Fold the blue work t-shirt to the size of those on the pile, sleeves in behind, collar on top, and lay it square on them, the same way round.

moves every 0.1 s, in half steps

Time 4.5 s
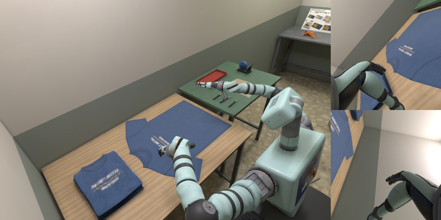C538 R555679544461551577412456485080t513490603i518589604m503590605e665680509 L492696405500600500567500425081t513510603i518411604m503410605e518646314

R592608535400558496500e524516498
R587594513412552493500e520512498
R580578498424548492500e522510496
R571564489436544491500e516508497
R561550485447536490500e512506497
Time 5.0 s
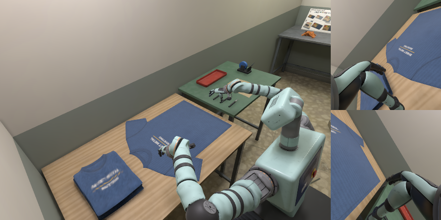C538 R579706546492596527421477557080t513490603i518589604m503590605e673683508 L492696405500600500567500425081t513510603i518411604m503410605e518646314

R549538484459530491500e506506498
R539526485468524494500e506504498
R527516488478516494500e506504498
R517506493488508497500e498502500
hold
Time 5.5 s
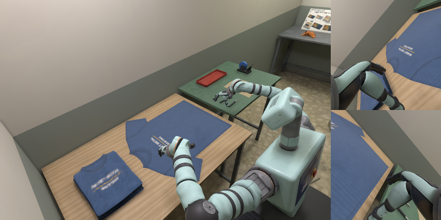C538 R588714542499600501433499574080t513490603i518589604m503590605e676684508 L492696405500600500567500425081t513510603i518411604m503410605e518646314

hold
hold
hold
hold
R504494496500500500500
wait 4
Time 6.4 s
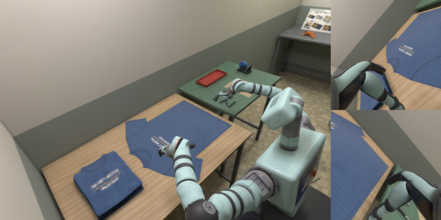C538 R589714541500600500433500574080t513490603i518589604m503590605e676683507 L492696405500600500567500425081t513510603i518411604m503410605e518646314

Le490518499
Le486526497
R502500498t500504501i500496501m500495500 L500502500t500496501i500504501m500504500
R502508498 L495516508m500505500
R500518498t500504501i500494501m500495500 L491530515t500496501i500506501m500505500e446596522
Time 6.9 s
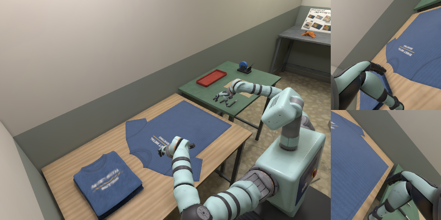C538 R589714541500600500433500574080t513492604i518586605m503587605e676684507 L492697406500600500567500425081t513508604i518414605m503413605e513655314

R500524498t500504501i500498501m500499500 L486538523t500497501i500502500m500501500e452592526
R502528500t500511502i500494501m500497500 L486544529t500489502i500506501m500502500e459582535
R502530500t500502500i500499500m500499500 L486550531t500498500i500500499m500501500
R502532498t500508501i500495500m500497500 L483552533t500493501i500504501m500503500
R502538498t500496499i500503499m500499500 L481556537t500504499i500498500m500501500
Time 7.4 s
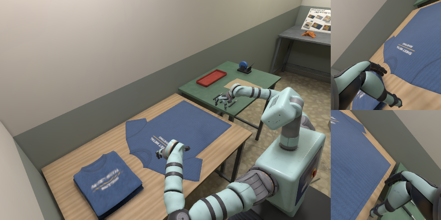C538 R589724541500600500433500574069t513500605i518580606m503583605e677688507 L487711415501600500567499425070t513500606i518419606m504417605e503677323

R502536498t500501500i500500499m500498500 L481556539t500499500i500502500m500502500
R502538498t500496499i500502499m499500500 L479560538t500493500i500506500m500503500
R502538498m500501500 L479560538t500487501i500509501m500505500
R502538498m500501500 L479558537t500505499i500496499m500499500
R502536498 L481556537i500493499
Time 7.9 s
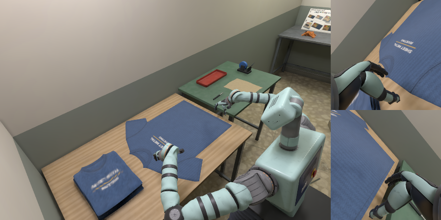C538 R589734541500600500433500574071t513498605i518581605m503582605e677694506 L481727425501600500567499426057t513493606i518426606m504421605e500693334

R502536498 L481556535
R500532498 L481552533t500504499
R500530498 L482546531
R502526498 L484542527
R502522498 L488536521
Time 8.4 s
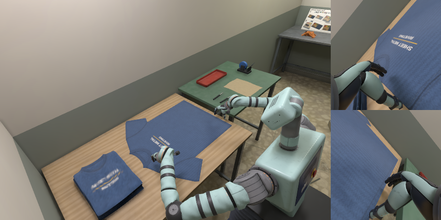C538 R588744541500600500433500574072t513497605i518581605m503582605e677699505 L476742435501600500567499426073t513503604i518418605m504418605e500704344

R502516498 L491526515
L495510508
hold
hold
hold
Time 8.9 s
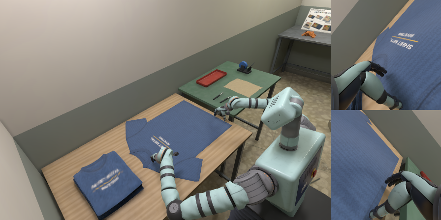C538 R589747541500600500433500574072t513497605i518581605m503582605e677700505 L474747438501600500567500426073t513503604i518418605m504418605e501707347

hold
hold
L500494496
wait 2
R500498498
R500506498498502498500 L502504498
